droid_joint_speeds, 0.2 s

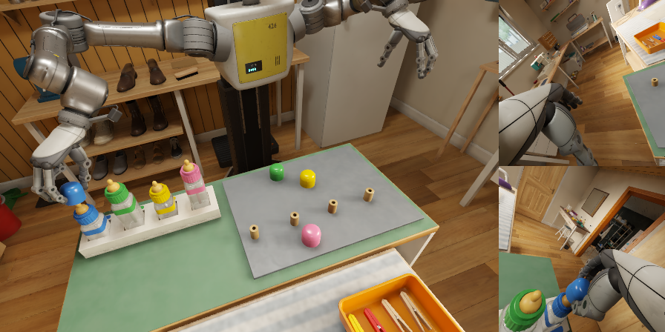R joints 112 120 -115 106 -126 60 -110, 481 -680 1025, 16 -19 -97, 61 -75 25, 37, tips 14 25 134, 26 78 135, 7 78 135, -11 47 60. L joints 80 77 -57 143 72 -98 98, 530 241 1096, 0 0 -100, -96 -29 0, 104, tips 9 10 133, 25 -112 135, 7 -113 135, -11 -113 131. Torso joints 665. Base. Camera 1024 -445 1413, -70 26 -66, 42 90 -9

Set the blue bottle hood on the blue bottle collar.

[-0.05, -0.02, -0.05, 0.02, -0.06, -0.06, 0.09, 0.78, 0.000, 0.000, 0.000, 0.000, 0.000, 0.000, 0.000, 0.000, 0.000, 0.000, 0.000, 0.000, 0.00, 0.00, 0.00, 0.00, 0.00, 0.00, 0.00, 0.00, 0.000, 0.000, 0.000, 0.000, 0.000, 0.000, 0.000, 0.000, 0.000, 0.000, 0.000, 0.000, 0.000, 0.000, 0.000, 0.00]
